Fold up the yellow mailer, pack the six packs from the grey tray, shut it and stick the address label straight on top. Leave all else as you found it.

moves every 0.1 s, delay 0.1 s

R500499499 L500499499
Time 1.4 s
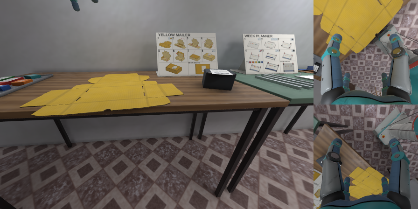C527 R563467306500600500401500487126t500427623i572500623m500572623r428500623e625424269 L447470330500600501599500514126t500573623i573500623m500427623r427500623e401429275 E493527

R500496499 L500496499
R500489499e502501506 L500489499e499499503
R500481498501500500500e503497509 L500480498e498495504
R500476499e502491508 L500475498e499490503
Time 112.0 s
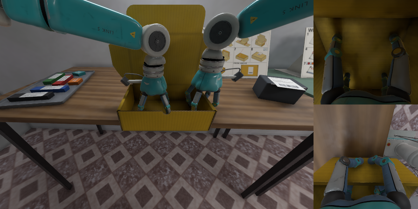C534 R537551328500600500430500429036t500485621i515500621m500534622r468500622e595469294 L498555330500600500428500570126t500573623i573500624m500428624r427500623e435482301 E502534

R500498500t501516490i474495482m506481493r518494493 Lr503500501
R500498501t501515491i474495482m506480493r519494493
R500498501t501514491i475495482m506480493r519494493
Rt501513491i476495481m506480492r519494493
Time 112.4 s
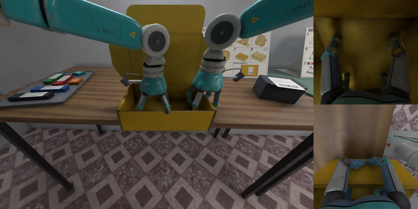C534 R538551328500600500430500429027t500489618i510500619m500530621r471500620e596469294 L498555330500600501428500570126t500573623i573500623m500428624r427500623e435482301 E502534

Rt501512492i476495481m506481492r518494493
Rt501511492i477495480m506483492r516494493 Lt500496502m500505501
Rt502516491i472495478m506483492r517494492 Li495500502
Rm508481491r518492491
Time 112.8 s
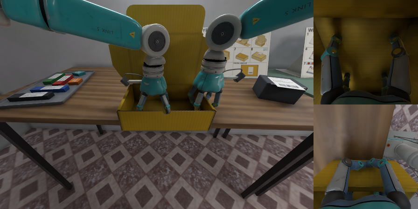C534 R539551328501600500430500429013t500494616i506500617m500520617r480500618e596469294 L498555330500600501428500570126t500573623i573500623m500428623r427500623e435482301 E502534

Rt500517490i471500475m508480490r520492490
Rt500517487i470500472m508479488r521492489 Lm500505502r503500501
Rt500518485i469500470m508478487r521492487
Rt500519484i469500469m508477486r522492487
Rt500520483m508477486r522492486 Lt500497501
Rm508477486r522492487 Lr503500501
Rm509478487r521492488
Rt500520482m509478487r521492488
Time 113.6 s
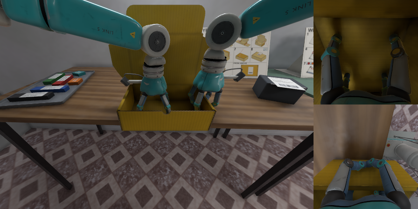C534 R539551328501600500430500428012t500495618i506500619m500520619r481500619e596469294 L498555330500600501428499570126t500573623i573500623m500427623r427500623e435482301 E502534

Ri469500468m509478487r521492488
Rm509478488r520492489 Li495500503m500505503
Ri468500467m509479488r520492489
Rt500516487i472500475m510486494r512491495
R495499501t500511491i478500482m511496498r502490499
R495500501500500499500t501508494i483500487m509502501r497492501 Lt500498501
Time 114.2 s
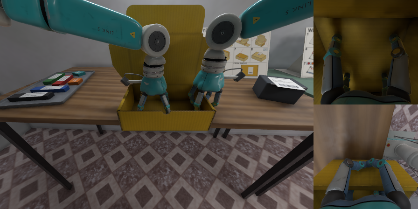C534 R539551328501600500430500428012t500495617i506500619m500520619r481500619e596469294 L498555330500600501428499570126t500573623i573500624m500427624r427500623e435482301 E502534

R495502501500500498500t500506496i491500495m507504502r494494502
R495504501501500496500t500504498i494500497m505506502r493495502 Li494500501m500505501
R495506501501499494500t500499502i496500499m504506502r494496502
R495507501500499494500t500498502i497500499m504503501r498500500
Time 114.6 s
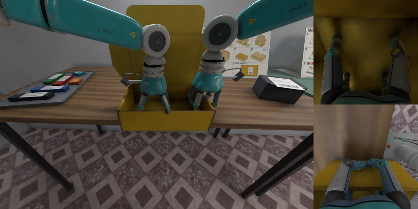C534 R539552328505600500430504429016t500494617i506500619m500524620r476500621e594469295 L498555331500600500428500570126t500573623i573500624m500428624r427500623e435482301 E502534

R495506500500500494500t500498502i497500499m500502500r499500500
R496505500500500495500t500502501i495500499m500499500r502500500 Li495500502
Rt500503500i495500499r501500500
Ri495500499 Lt500498500
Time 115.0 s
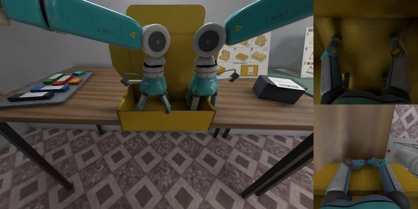C534 R539554328514599501431510429023t500491621i508500621m500527621r474500621e589470296 L498555330500600501428499570126t500573623i573500623m500427623r427500623e435482301 E502534

Ri496500498m500501500r499500500
hold
R497499500500500502500t500501499i498500499m500501500 Lm500504502
R496495501500500506500t500499500i499500500m500499500r501500500
R496492501499500509500t500499500i501500500m500501500r499500500
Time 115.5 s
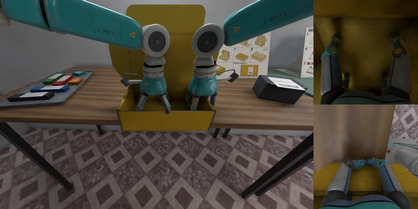C534 R539554328514599501431510429022t500491621i508500622m500527621r474500621e589470296 L498555330500600501428500570126t500573622i573500623m500427623r427500623e435482301 E502534

R497490501500499510500t500498500i502500499m500503500r497500500 Lt500497501
R497482501500499508500t500497499i502500498m500505500r495500500
R497470501t500488500i511500499m500509501r491500501e507480498 Lt500497502
R497462501t500475500i526500500m500517502r483500502e503475499
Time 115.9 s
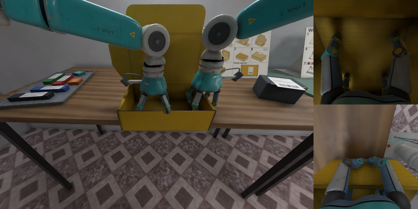C534 R538550329502600500430501428029t500487622i513500623m500529621r472500621e595469294 L498555330500600501428500570126t500573622i573500623m500427623r427500623e435482301 E502534

R497460501t500469499i533500499m500519502r481500502
R492470501t500481500i524500500m500513501r487500501
R481486500t500494500i509500500m500504500r496500500 Li494500503
R479499500t500502501i499500501m500498500r502500500 Lt500497501
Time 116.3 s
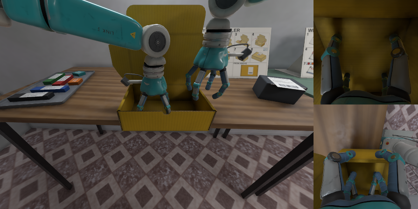C534 R536535329500600500431501428075t500458622i541500622m500546623r455500623e595460294 L498555331500600501428499570126t500573623i573500623m500427623r427500623e435482301 E502534

R487505501m500495500r505500500
R496508501m500494500r506500500
R499510500m500495500 Li494500502
R500510500
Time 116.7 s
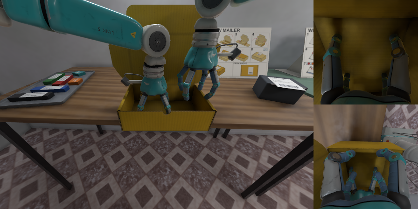C534 R530536329501600500431500428070t500460623i541500623m500543623r457500623e590461296 L498555330500600501428499570126t500573623i573500624m500427623r427500623e435482301 E502534

Rt500501500i498500501
Rt500505500i493500500m500493499r507500499
Rt500508499i488500499m500490498r511500498 Lr503500502
Ri489500499r509500498
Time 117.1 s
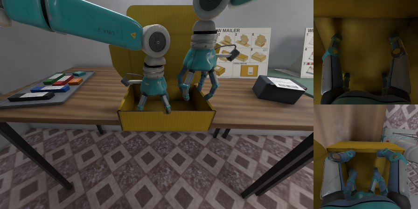C534 R530537329502600500431501428066t500460623i541500622m500539623r461500623e590461296 L498555331500600501428499570126t500573623i573500623m500427623r427500623e435482301 E502534

R502499499500500502500t500506499i491500499m500496499r504500499
R503483497t500499500i500500501m500505501r494500501
R510472492t500491501i510500502m500512502r487500502
R520475483500501501500t500488501i514500501m500514501r486500501 Li494500502
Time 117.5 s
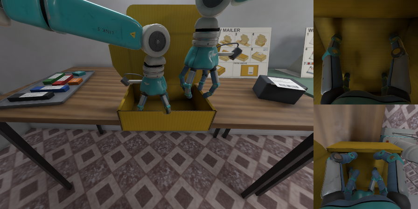C534 R530534328501600500430501428054t500465622i533500622m500532622r468500622e591459295 L498555330500600501428499570126t500573623i573500623m500427623r427500624e435482301 E502534

R529483478500502500500
R533487476500502500500 Lr503500501
R534489475499502500500i502500500
R534489474499502500500
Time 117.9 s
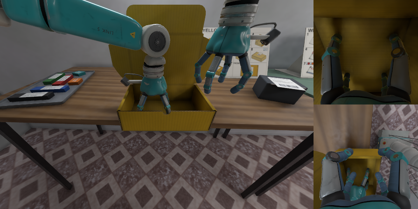C534 R542525319500600501429501430078t500454623i546500623m500545623r455500623e605453289 L498555330500600501428499570126t500573623i573500623m500427623r427500624e435482301 E502534

R526492480r499500500
R512496491 Lr503500501
hold
hold
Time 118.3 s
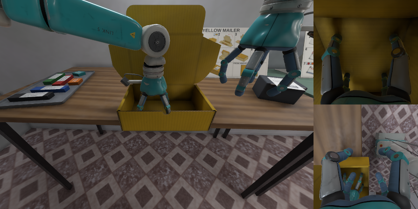C534 R552522311500600501428501431079t500454623i546500623m500546623r454500623e616450282 L498555331500600501428499570126t500573623i573500623m500427623r427500623e435482301 E502534

hold
Lr503500501
L493509502
L484510507499501500500
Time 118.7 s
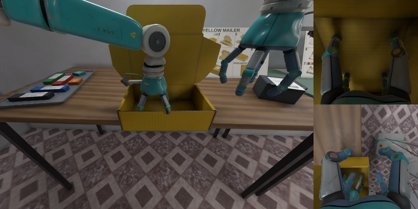C534 R552522311500600500428500431079t500454623i546500623m500546623r454500623e616450282 L498555331500600501428499570126t500573623i573500623m500427623r427500623e435482301 E502534

L475510512
L470510514499501500500t500498501
L469511514
L470511513499501500500
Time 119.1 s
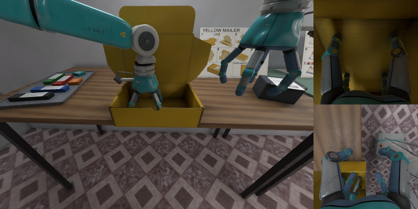C534 R552522311500600500428500431079t500454623i546500623m500546623r454500623e616450282 L490555335500600501430499571126t500572623i572500623m500427623r427500623e430482301 E502534

L469511513i495500502m500505502
L469511514499501500500t500499500
L469511514m500506502
L469511513499501500500
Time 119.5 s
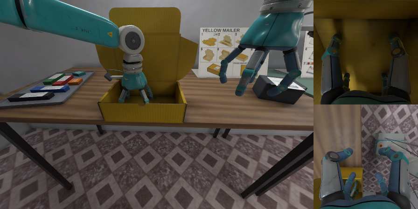C534 R552522311500600500428500431079t500454623i546500623m500546623r454500623e616450282 L480555341500600501431499572126t500572623i573500623m500426623r427500623e424481301 E502534

L469511513
L468512513500501500500
L469512513
L469512513499501500500
